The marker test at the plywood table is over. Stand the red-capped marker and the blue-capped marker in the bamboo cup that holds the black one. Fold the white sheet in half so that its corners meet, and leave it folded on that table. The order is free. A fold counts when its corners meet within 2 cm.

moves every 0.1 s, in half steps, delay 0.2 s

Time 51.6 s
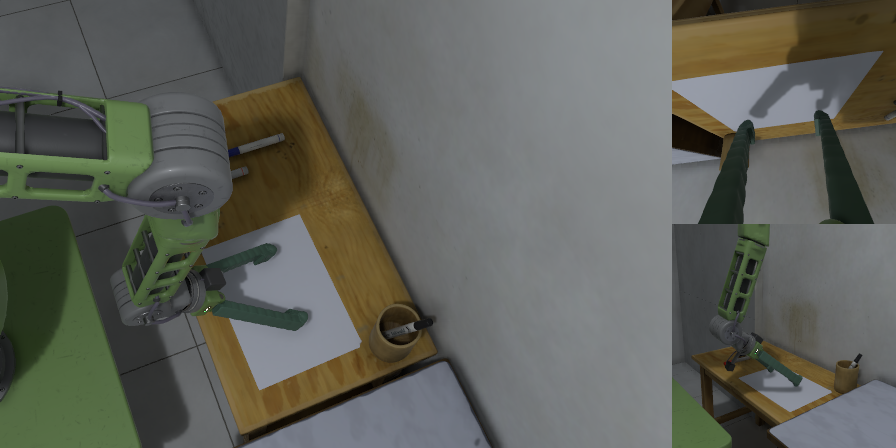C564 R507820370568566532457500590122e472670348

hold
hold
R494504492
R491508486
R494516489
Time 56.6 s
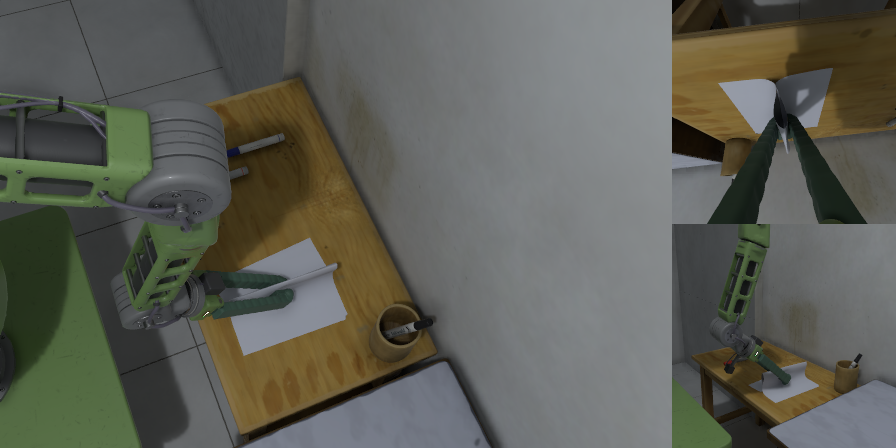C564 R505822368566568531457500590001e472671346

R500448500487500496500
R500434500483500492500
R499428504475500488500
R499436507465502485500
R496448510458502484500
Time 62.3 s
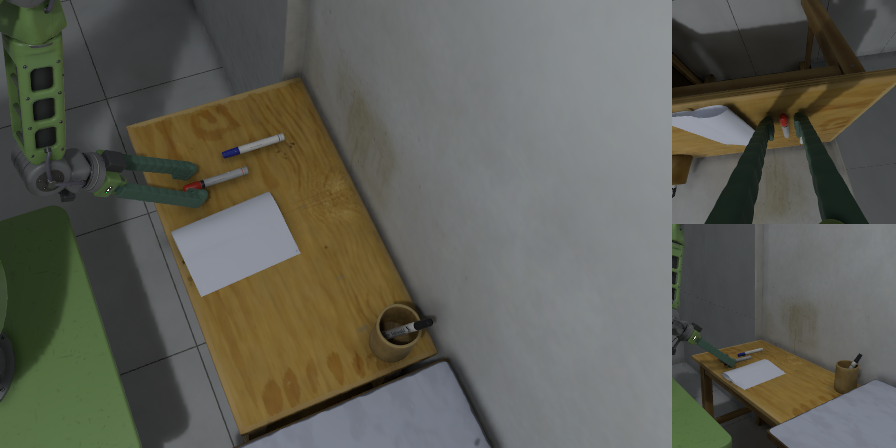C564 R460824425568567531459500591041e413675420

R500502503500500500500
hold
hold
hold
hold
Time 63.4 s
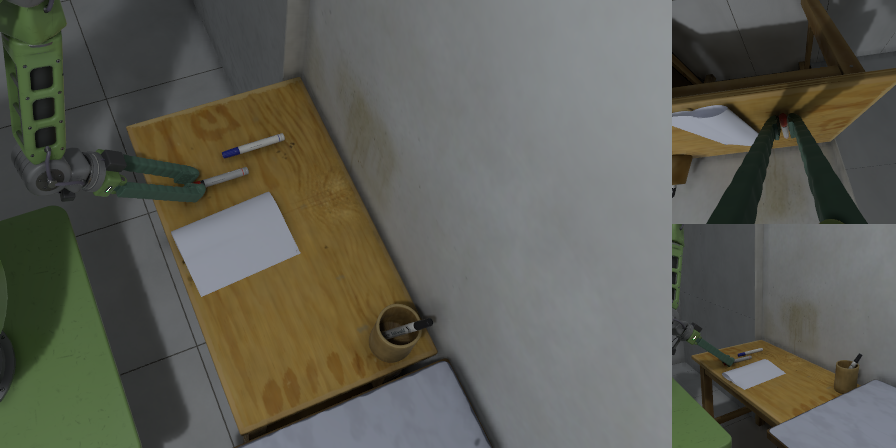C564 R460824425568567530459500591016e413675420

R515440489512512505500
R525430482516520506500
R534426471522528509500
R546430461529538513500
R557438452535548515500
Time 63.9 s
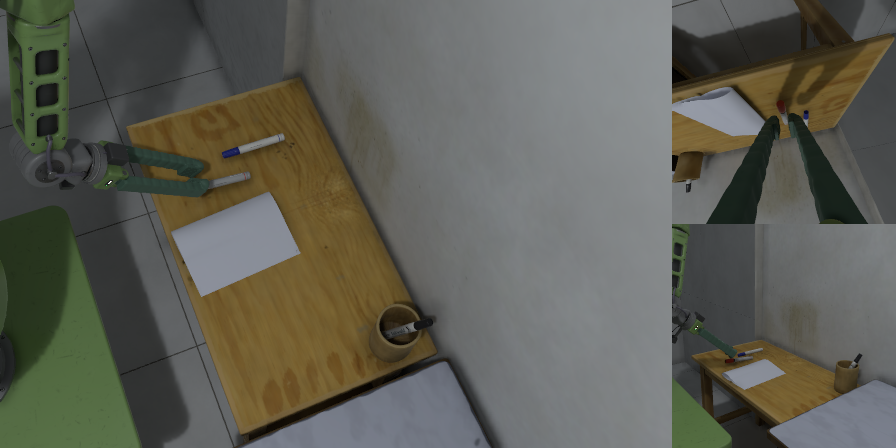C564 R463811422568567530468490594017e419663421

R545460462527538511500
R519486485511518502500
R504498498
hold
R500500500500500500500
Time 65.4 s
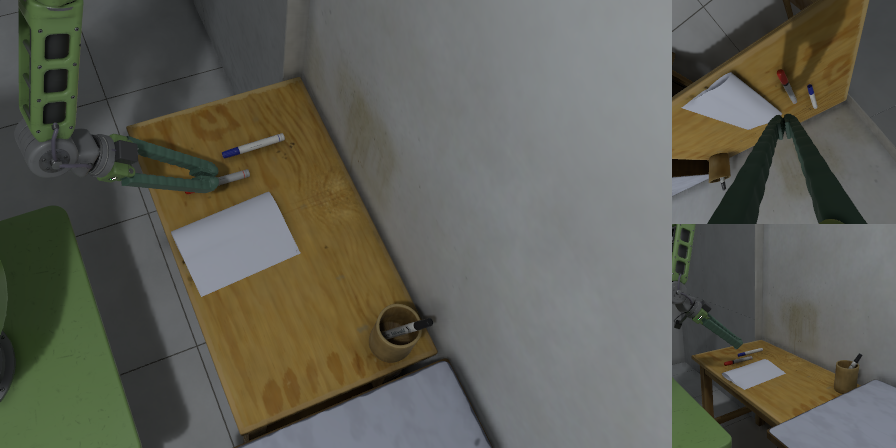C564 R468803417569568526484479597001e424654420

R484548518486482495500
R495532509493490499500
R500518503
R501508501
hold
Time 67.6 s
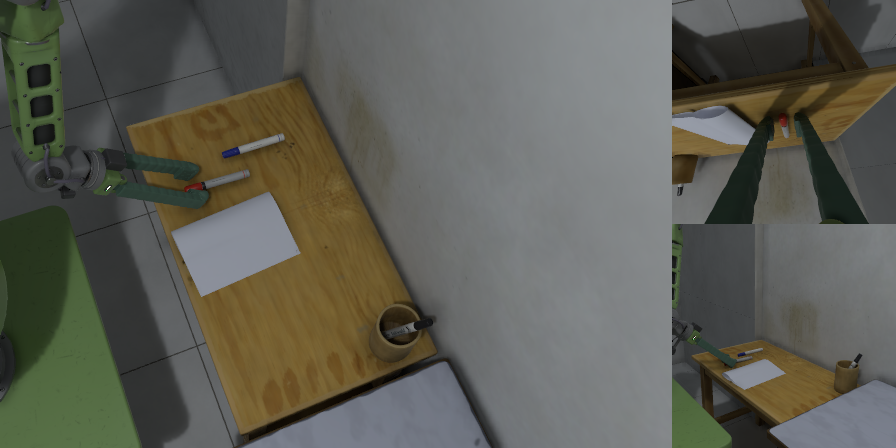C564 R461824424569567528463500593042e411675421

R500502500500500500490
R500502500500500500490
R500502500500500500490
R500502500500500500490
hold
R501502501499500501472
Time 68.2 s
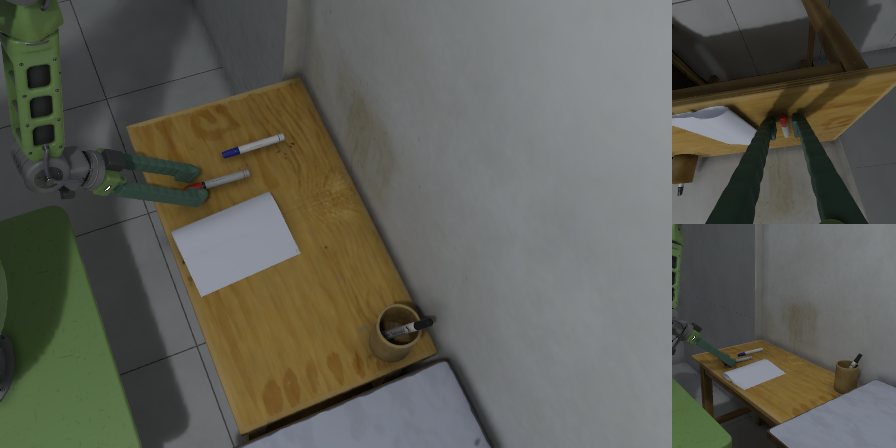C564 R460824424569567528463500593030e411675421

hold
hold
hold
hold
hold
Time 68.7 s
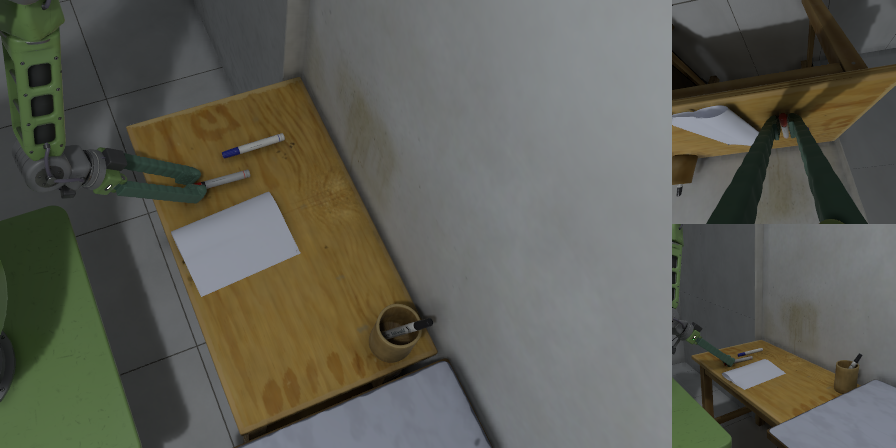C564 R460824424569567528462500593016e412674421

hold
hold
R503492497499500499500
R504480496497498497500
R508460494494494497500
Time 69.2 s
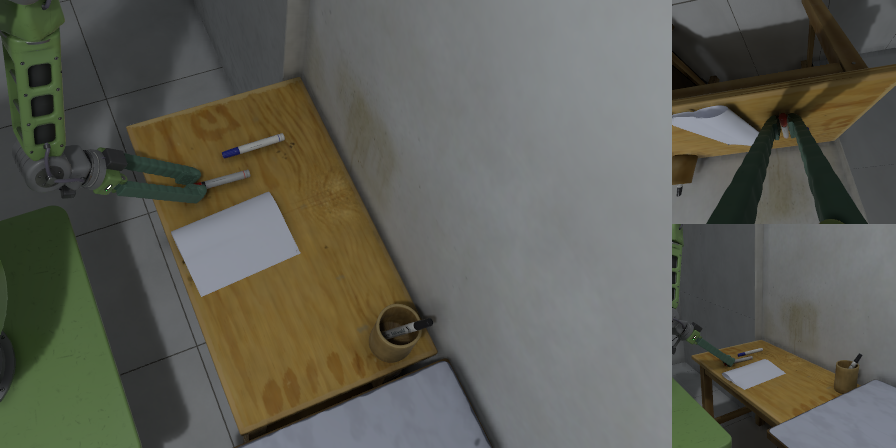C564 R461824424569567528462500593016e412674421

R514442488490490496500
R524430479483484492500
R534426471477478490500
R545430462470470489500
R556438453464464486500
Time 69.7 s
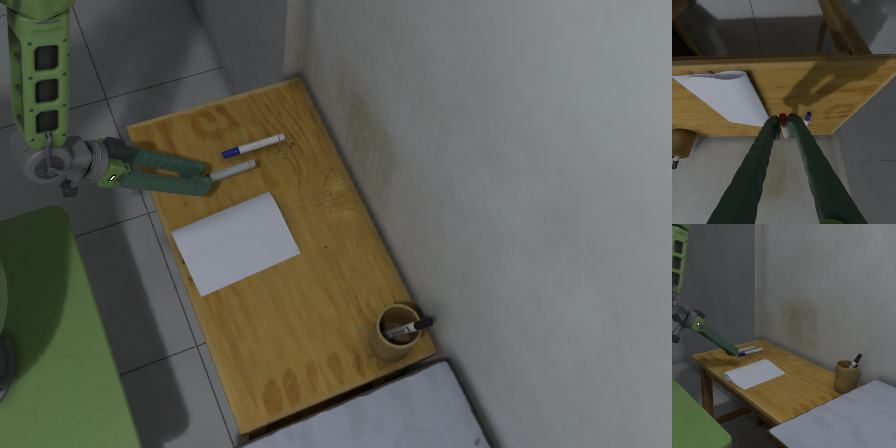C564 R465809420568567528453512587016e419663421

R567448444460458485500
R572458438455454484500
R575466436452452484500
R575468436452450484500
R576470434454448482500
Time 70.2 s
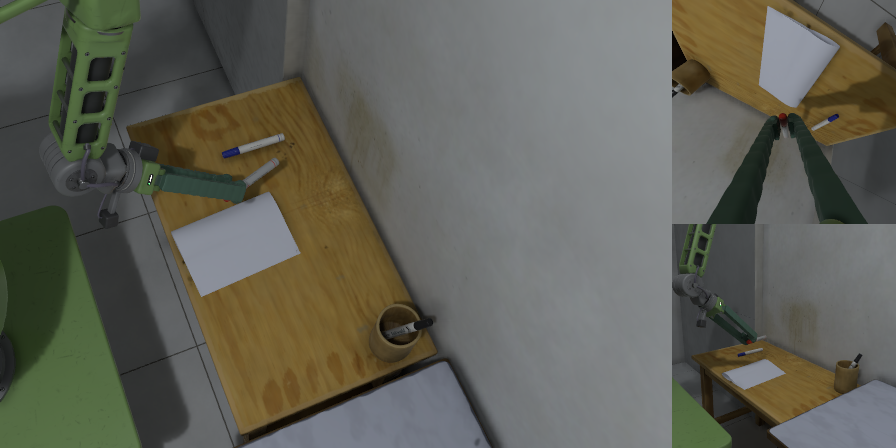C564 R482794405566570528428547552016e446646406

R576470434454448482500
R576468434454448482500
R576468434454448482500
R577468433454448482500
R576468434452448484500
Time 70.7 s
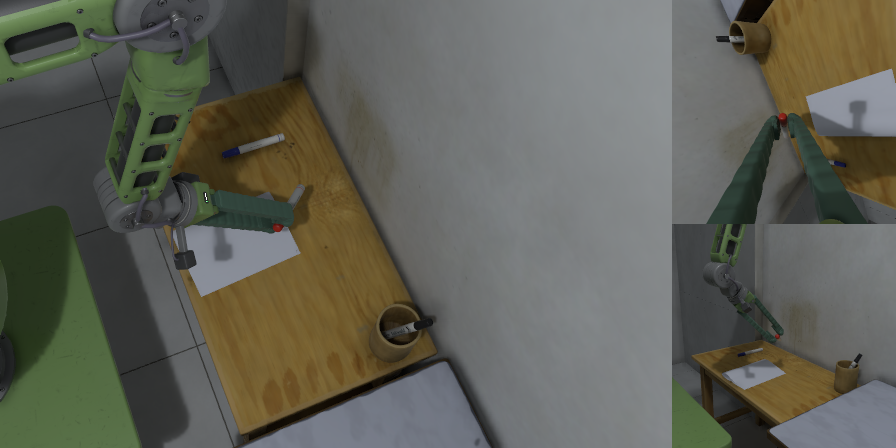C564 R504785387563572529428569487016e468633374

R576468434452446484500
R577468433454446482500
R577468433455446484500
R578468435455446484500
R577468433457446482500
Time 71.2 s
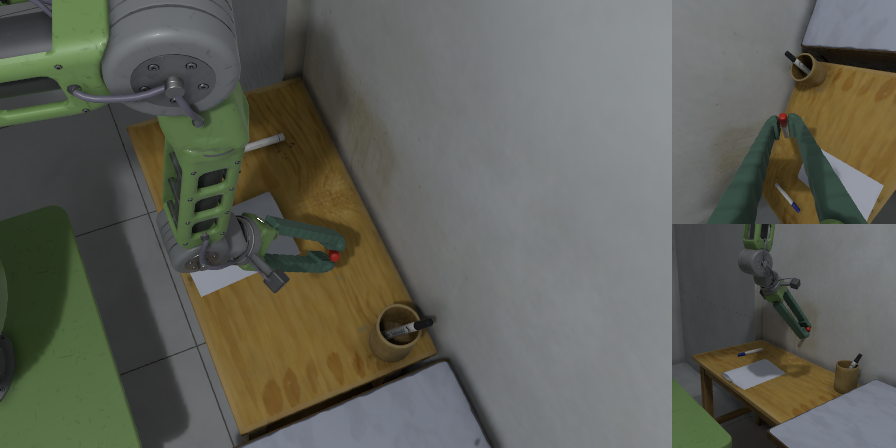C564 R525777368560574529463558428016e475620347

R577468433457444482500
R575478436455444481500
R571488440458444481500
R558502450464452483500
R543508461472462486500
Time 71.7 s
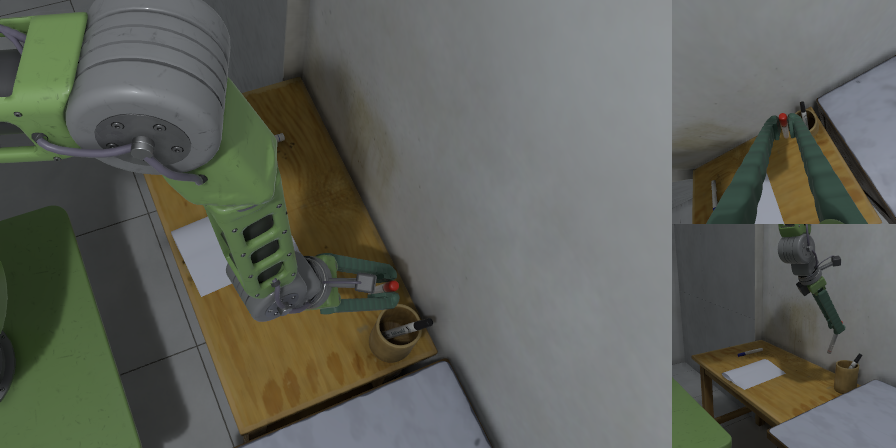C564 R547769350557577529518523404016e475612328

R529508477483476490500
R515506487490488493500
R507502495494496497500
hold
R499500501500500500500
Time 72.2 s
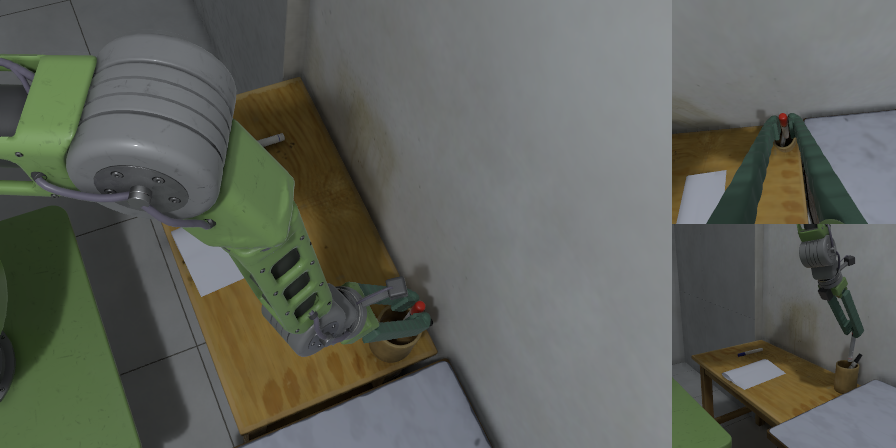C564 R556771342557577529544501410016e476617321

R500500500
R500500500
hold
hold
R500508500
R500520500
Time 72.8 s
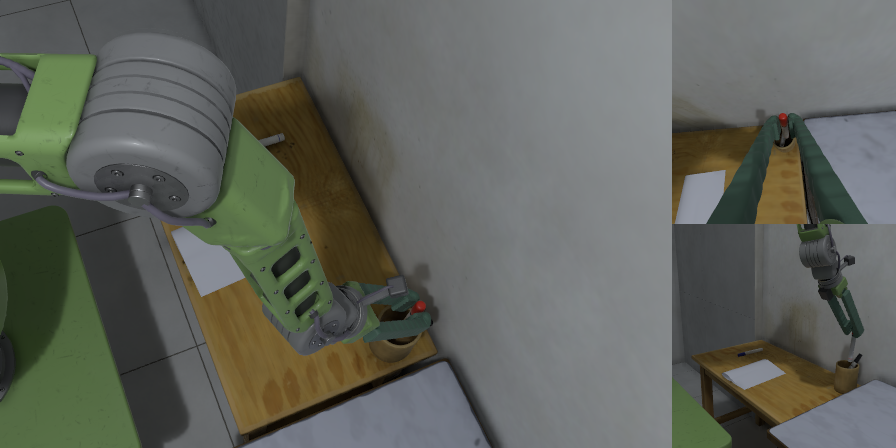C564 R556771342557577529544501410016e476617321

R500538497
R500556497
R500568497
R500572497
R499566499
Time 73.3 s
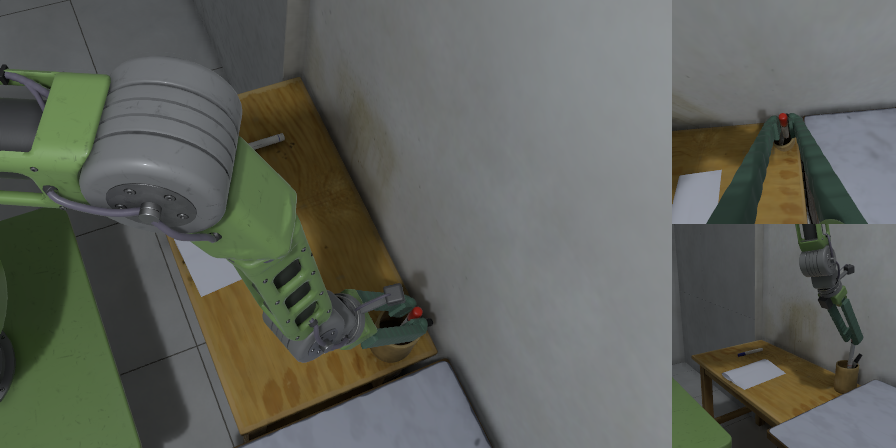C564 R556779342557577529545501411016e477624321

R499556499
R499538499
R499520499500500500513
R500508500
hold
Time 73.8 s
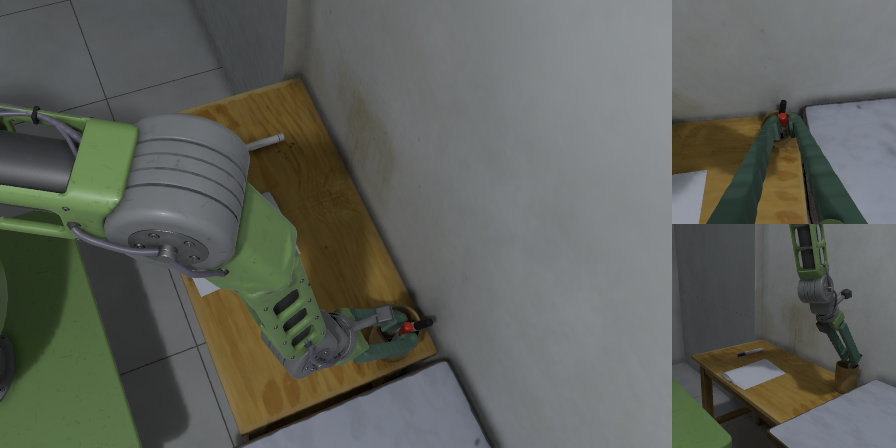C564 R556795341557577529544501410016e478640320

R499502501
hold
hold
hold
hold
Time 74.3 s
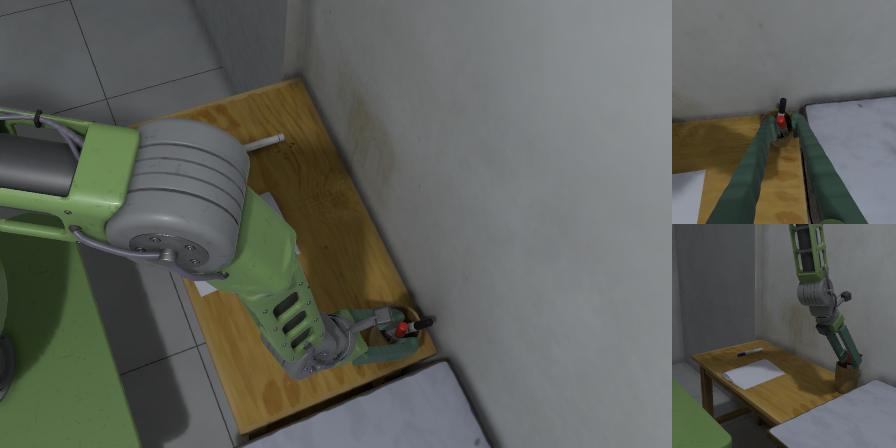C564 R556797341557577529545501410029e478641320

R494490497
R487476494501502501500
R477456487506506503500
R467438486507512504503
R451436504517522508500
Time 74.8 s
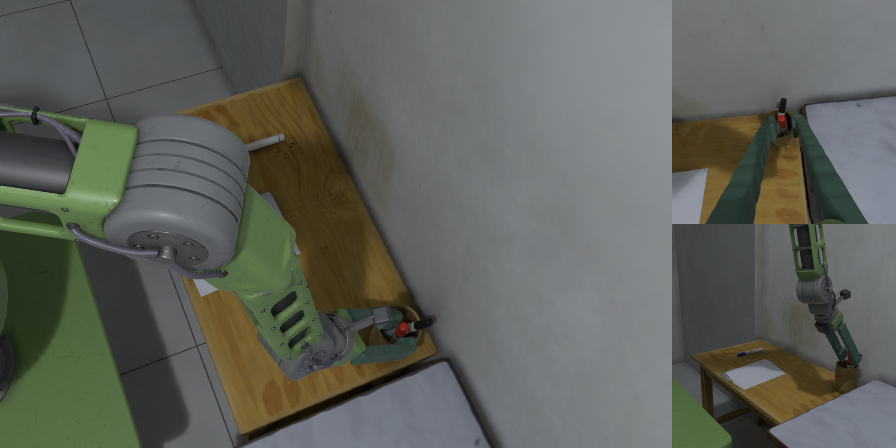C564 R554794341557577529544502410029e478638320

R441448530527532511504
R439476558533542514500
R442502579539550517500
R441514589542552516500
R441514589542550516500
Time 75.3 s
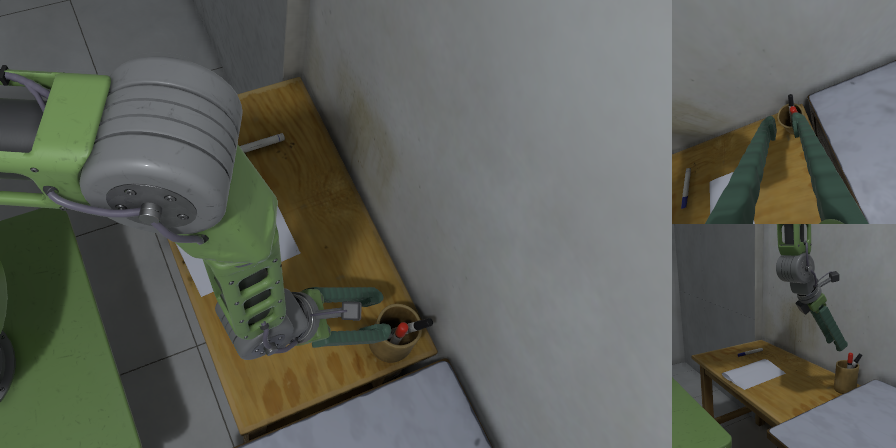C564 R540780346558576530519523404033e477622323

R442512591543550515500
R442514591545550516503
R439514591545550516500
R439512591545550516504
R441514592546550518500
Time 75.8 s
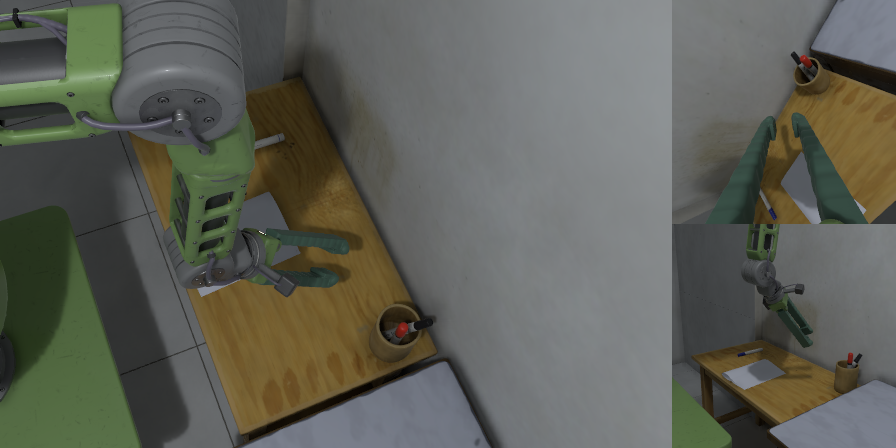C564 R524784371561573530468558425033e477627346

R442514591546550518500
R441512589546550518500
R439512591548550516500
R439514594549550517500
R439514594549548517503
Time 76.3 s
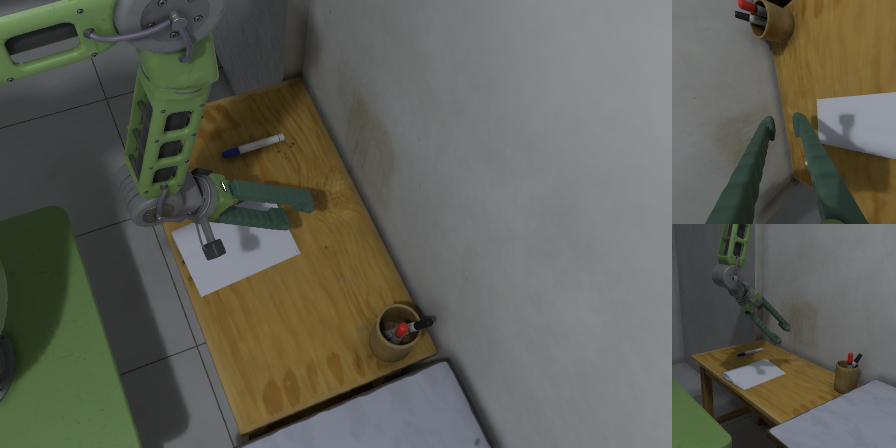C564 R507787396564570530432571480037e467634378

R439512594549548517500
R438514592550548519504
R439514594550548519500
R441520592550548519505
R449538586549546517500
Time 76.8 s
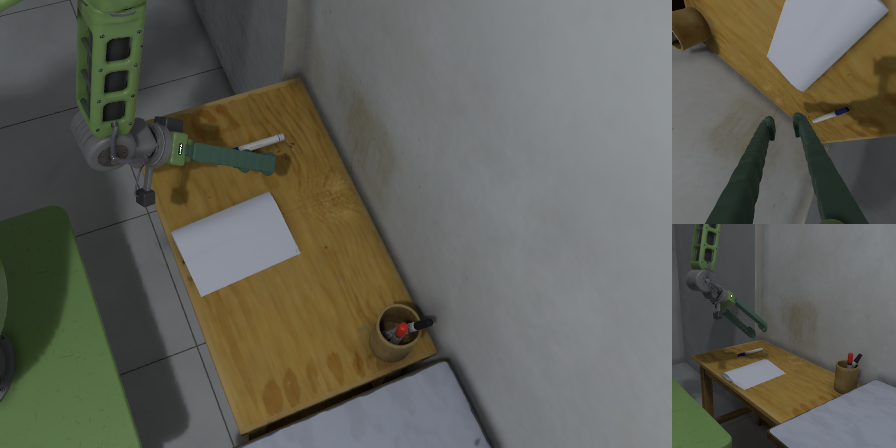C564 R490791422568567531428552546037e444641408

R460554574546542518500
R477572552538534515500
R495578533527524511500
R504570517519514509500
R506556505513508506500
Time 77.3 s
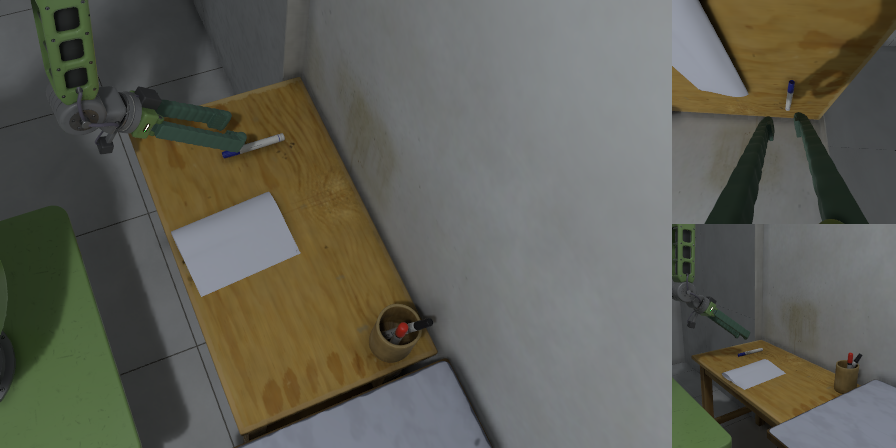C564 R477804443571564531452512587042e421655422

R504536501507504504500
R504520501
R501508501501500501500
hold
R500500500
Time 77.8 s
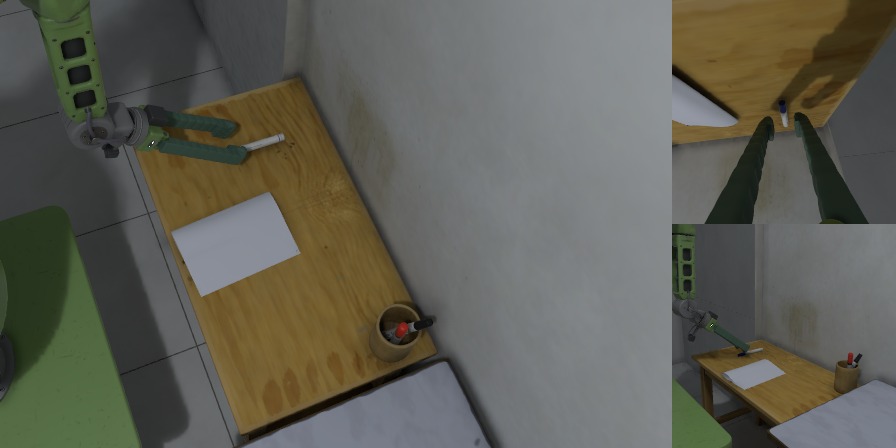C564 R478817446571564531459501591042e419668419

hold
R500502500
R500510500
R500518500
R500526500
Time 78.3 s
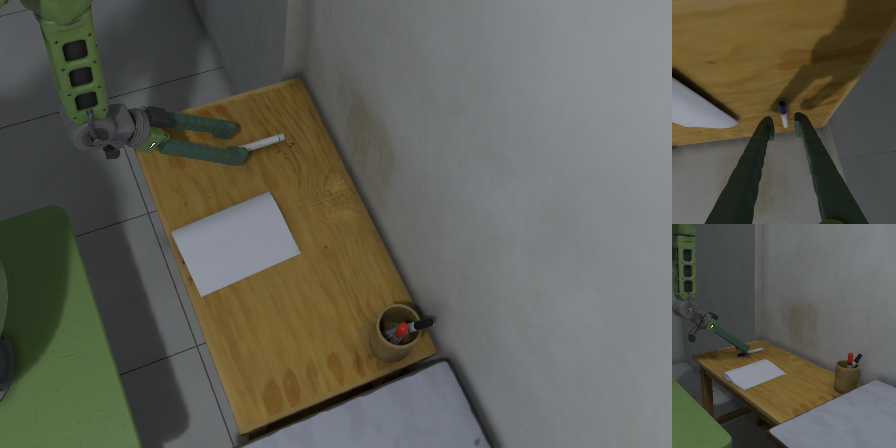C564 R478818446570564531459500591042e420668419

R500528500
R500520500
R499510499
R500504500
hold
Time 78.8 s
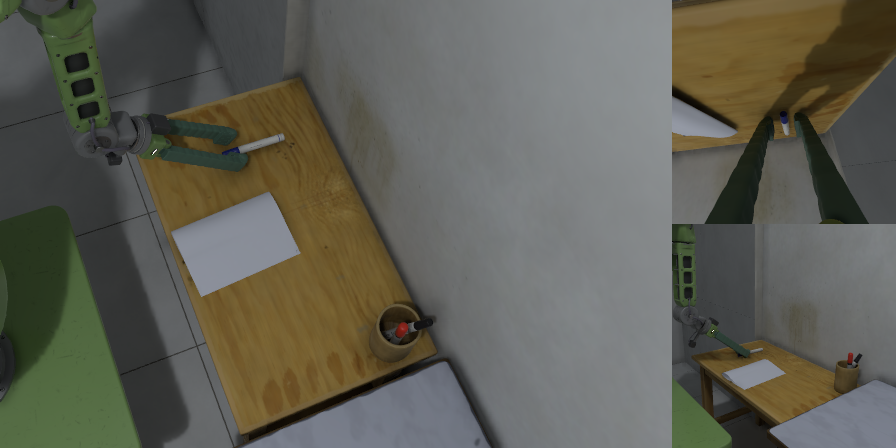C564 R479824446570564531459500591042e419675417

R500502500499500501490
R500502500499500501490
R500502500500500500490
hold
hold
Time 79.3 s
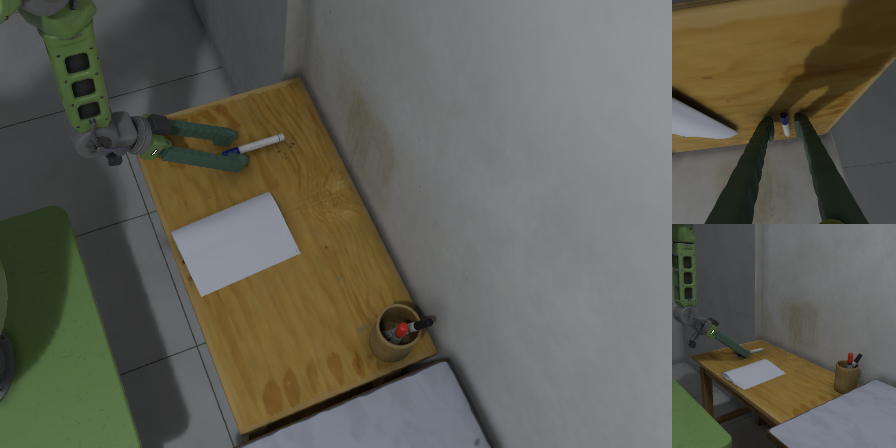C564 R479824446570564531459500591042e419674417

R500502500500500500463
hold
hold
hold
hold
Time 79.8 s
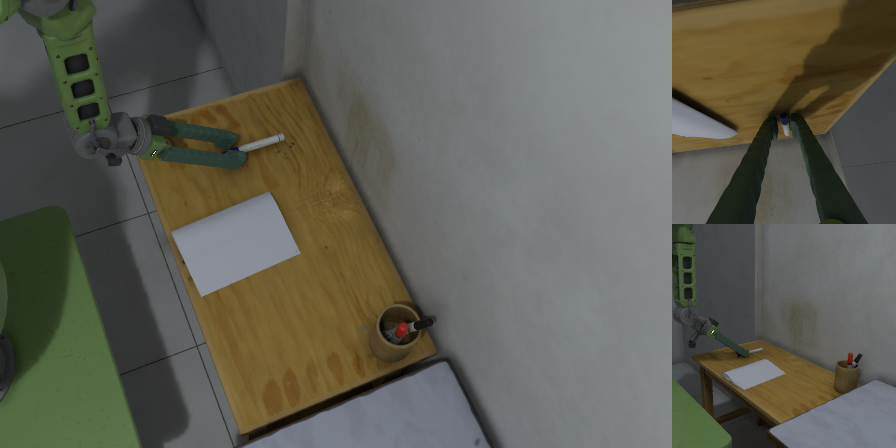C564 R478824446570564531459500591021e419675417

hold
hold
hold
hold
R501492499501502501500
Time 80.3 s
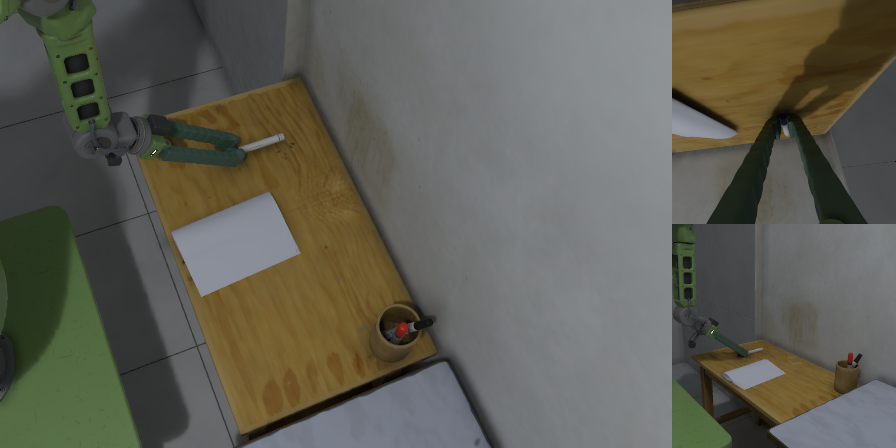C564 R478824446570564531459500591013e419675417

R504478496503504503500
R508456491507508504500
R513438482512514505500
R523426472519524509500
R531422463527534511500
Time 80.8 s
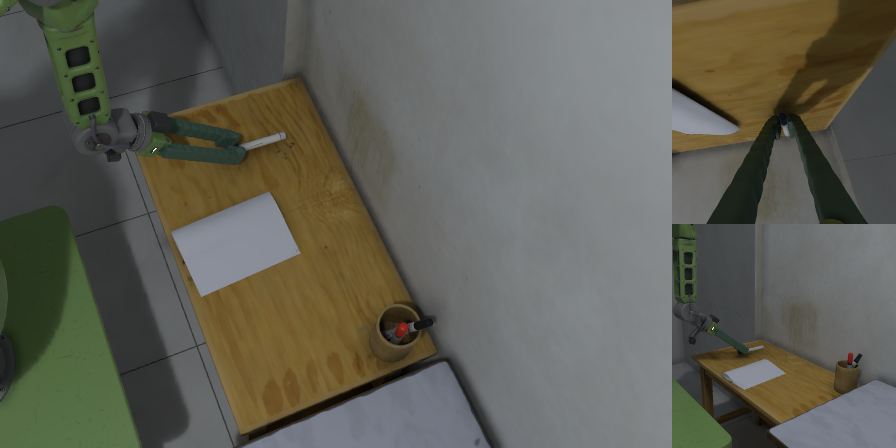C564 R479819445570564531462496592013e421669418

R540428450536546514500
R547438440540556515500
R551452435543560515500
R552464434546562515500
R552470434546562512500
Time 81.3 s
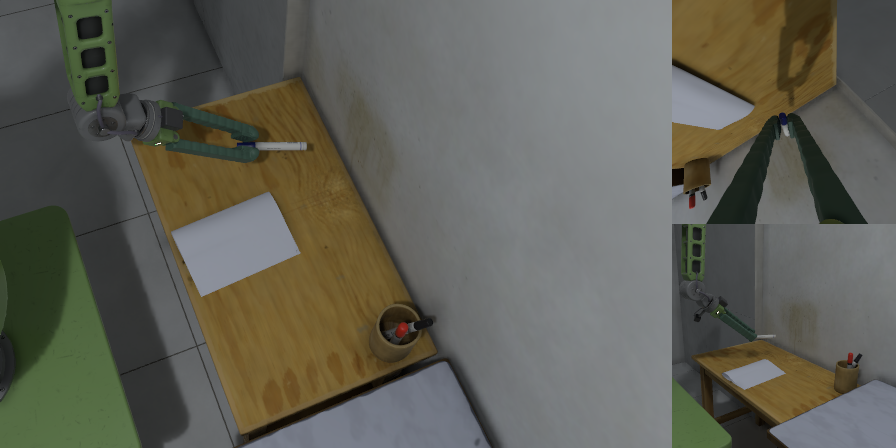C564 R488799433572565524499466594013e431648417

R551472435544562511500
R551472435546564509500
R551474432547564508500
R552472434546564506500
R551472435545564503500
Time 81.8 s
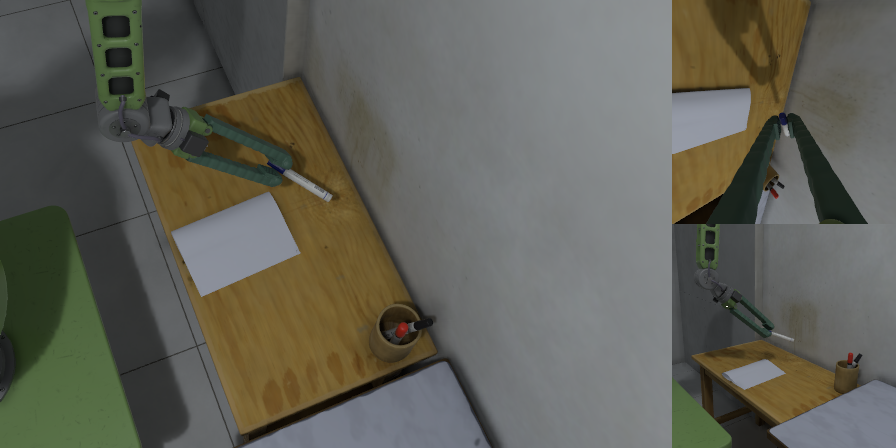C564 R503790415573567510553434554013e444638408

R549472434545564503500
R551472435545562501500
R549474434545564498500
R551472435545564498500
R551472435545564495500
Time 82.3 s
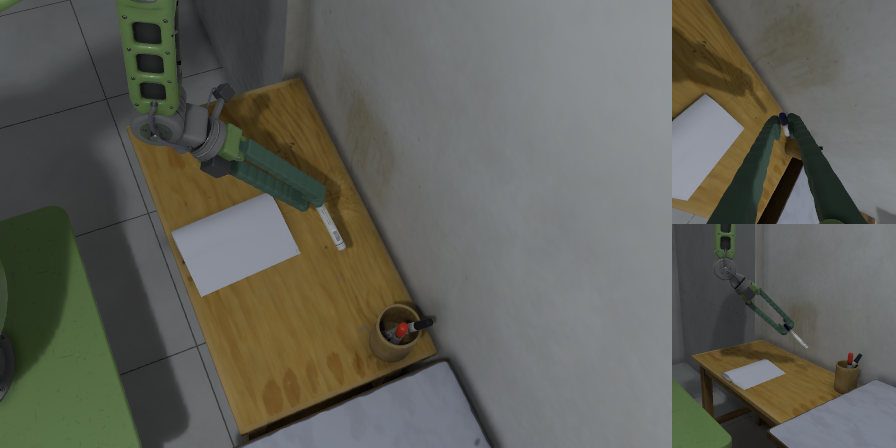C564 R517782396572569496568428482013e454629396

R549472434544564494500
R549472434542564492500
R551472435543564491500
R551474435543564488500
R549476437542564487500
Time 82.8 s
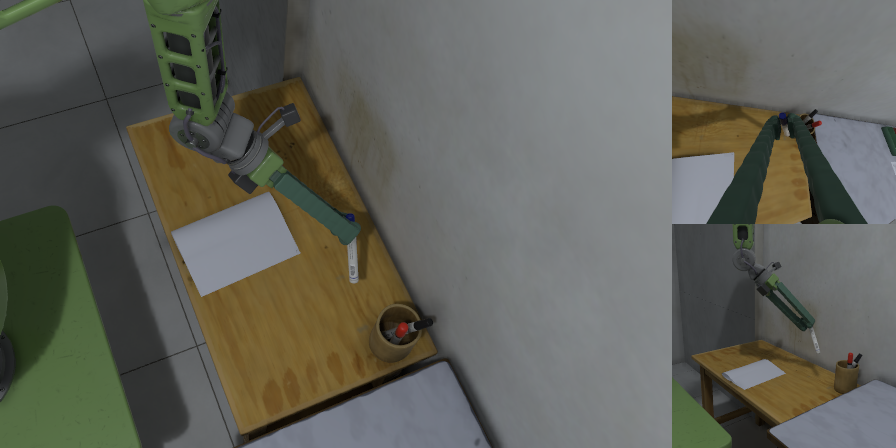C564 R531774378569571483533449421013e462621384

R547484437542564487500
R545492441540564485500
R540502447533558484500
R533508457528548485500
R521510471519532488500
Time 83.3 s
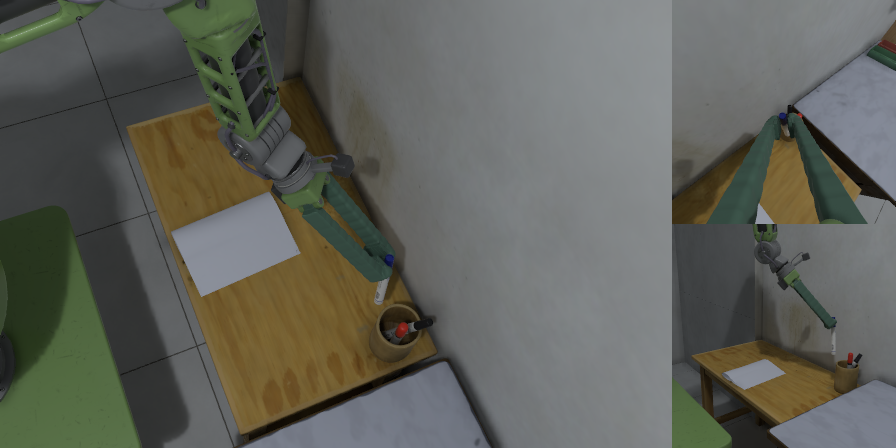C564 R545769360563572472472487405013e467617372

R512506484511518494500
R505502494506508497500
hold
hold
hold
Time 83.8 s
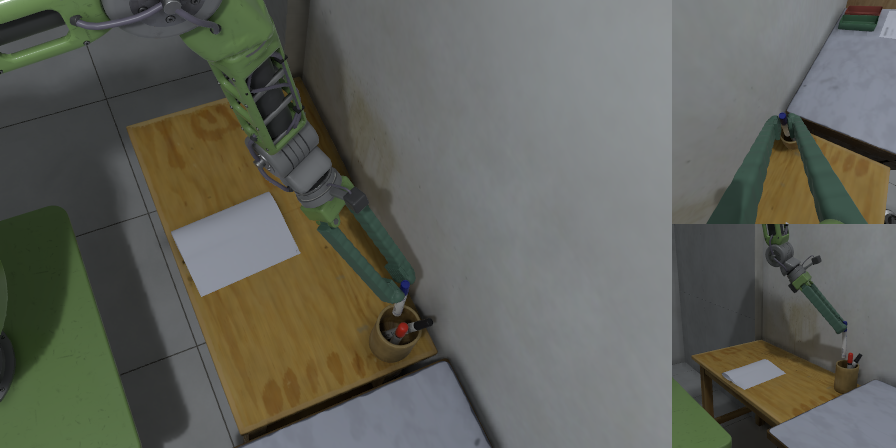C564 R551771353560572467446506416013e470621368

R500510500
R501524501
R504544501
R504560501
R506570500500500500500
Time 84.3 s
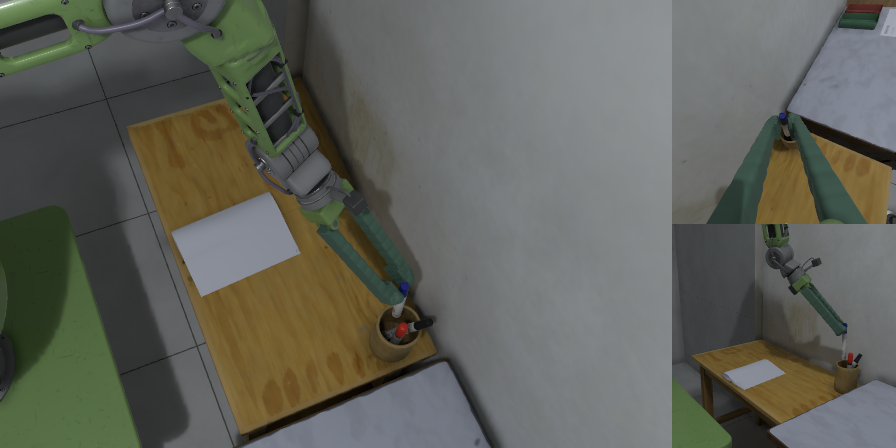C564 R551774353560572467446506416013e470623368

R507572501
R506564503
R504552501
R503534500
R503520500500500500515
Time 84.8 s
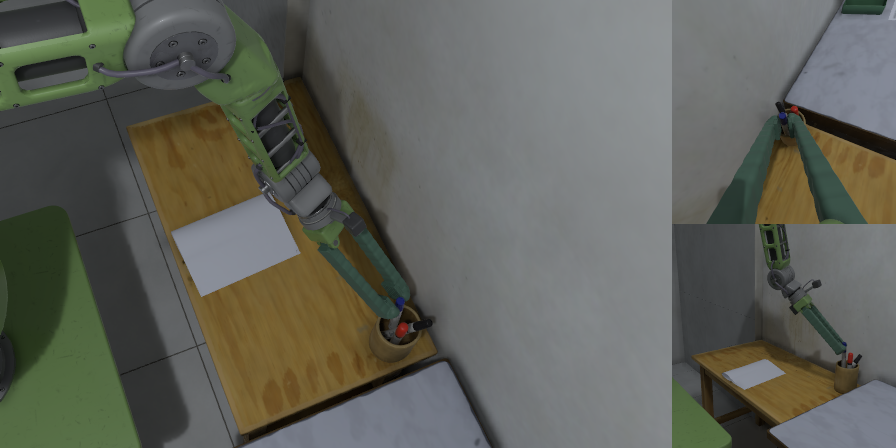C564 R552792353560572466446505416013e471642369

R501508501500500500500
hold
hold
hold
hold
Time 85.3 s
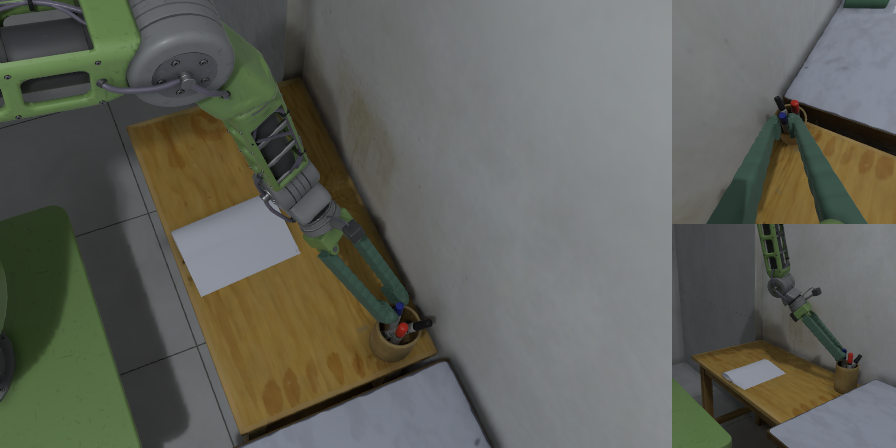C564 R553797353560572466446505416016e471647369

hold
hold
hold
R494490503500498500500
R486478506499496501503
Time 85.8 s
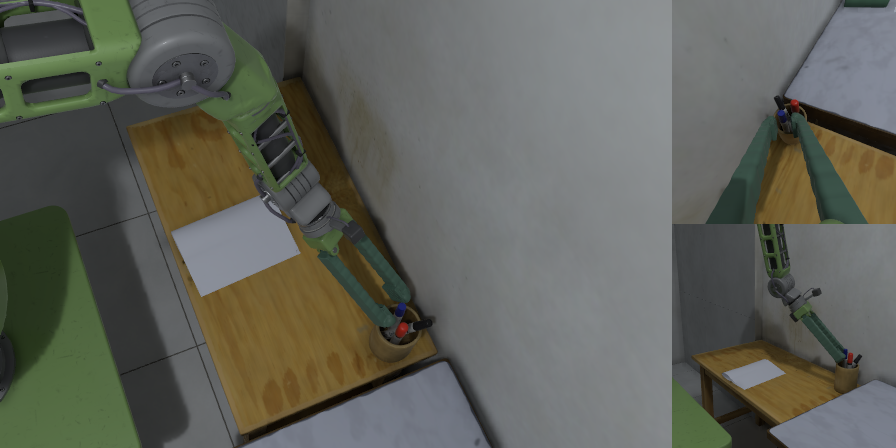C564 R553797353560572466446506416028e471647369

R477456514494494503500
R464440522492492503511
R452434529489490503500
R439436534485486505527
R430444539478482504500
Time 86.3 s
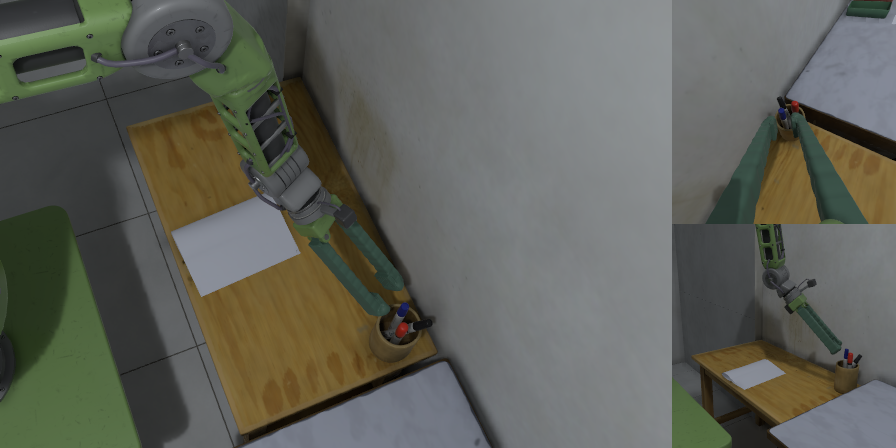C564 R548788356561572467450502413031e470637372

R423452543473480503527
R427462542473482503500
R438470536476484503515
R457480523485488502500
R474488514490494502500
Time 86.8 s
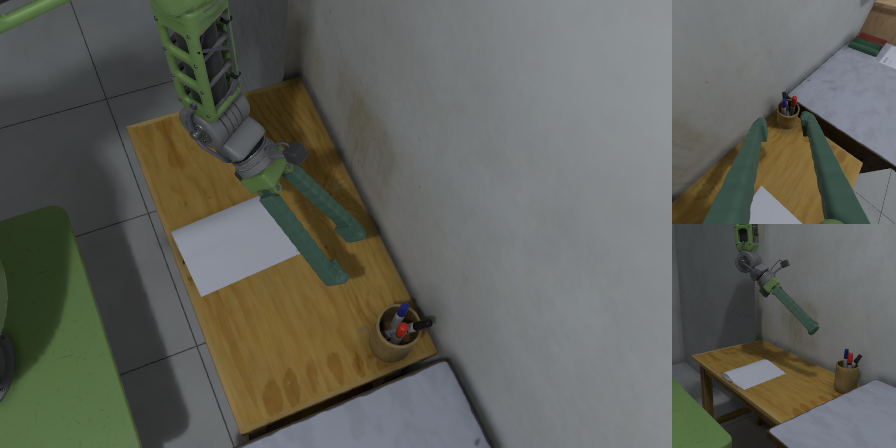C564 R528773367565567464466483407074e460623387

R487496505
hold
R500502500500500500500
hold
R500500500
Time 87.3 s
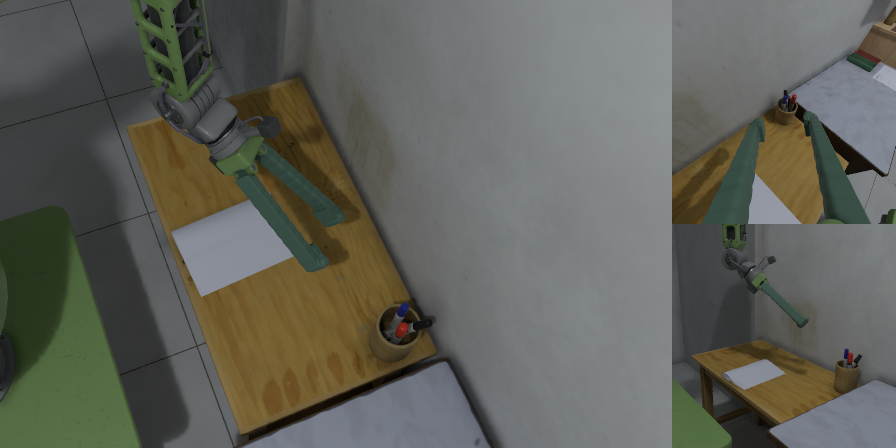C564 R521770371567564462472475407080e455622393

hold
hold
hold
hold
hold
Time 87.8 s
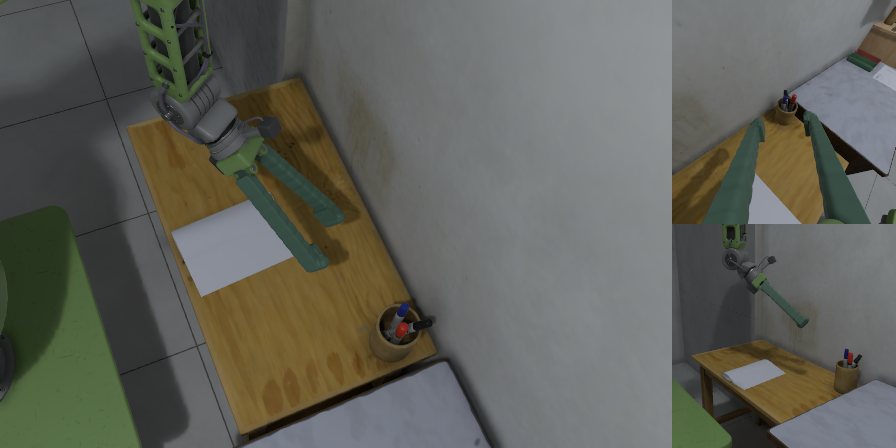C564 R521770371567564462472475407080e455622393

hold
hold
hold
hold
hold
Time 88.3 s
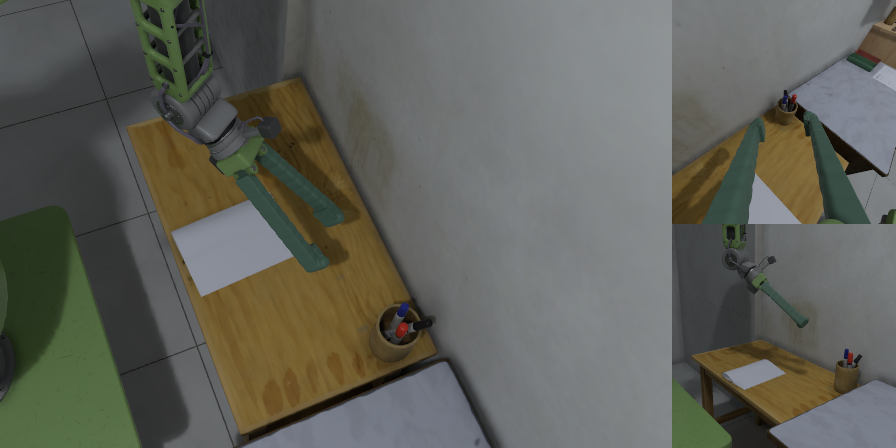C564 R521770371567564462472475407080e455622393

done
